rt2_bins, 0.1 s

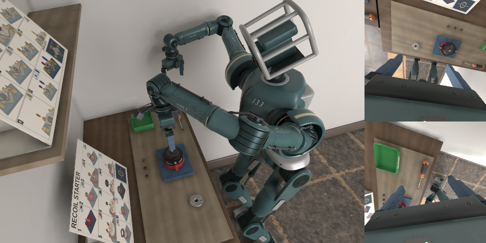R 345 -465 255, 6 -1 -100, -86 -50 -5, 110. L 473 88 380, 0 0 -100, 0 -100 0, 110. Base. Camera 523 754 1030, -12 -74 -67, -97 24 -10

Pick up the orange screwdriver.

0 127 127 113 130 130 112 0 128 128 128 128 128 128 0 128 128 128
